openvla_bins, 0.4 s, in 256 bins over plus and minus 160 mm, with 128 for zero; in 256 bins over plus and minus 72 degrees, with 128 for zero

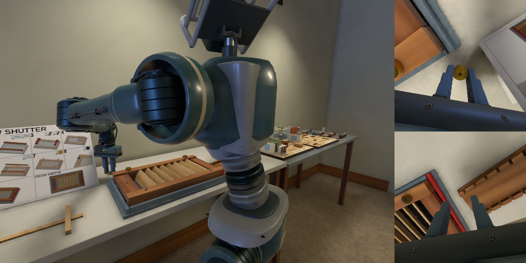R 70 31 1036, 0 98 19, 92 -8 38, 37. L -403 182 845, -1 98 19, -99 -4 16, 23. Base. Camera 388, 0 -98 -19

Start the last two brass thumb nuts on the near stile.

128 128 128 128 128 128 86 131 83 78 128 122 127 2 128 128 128
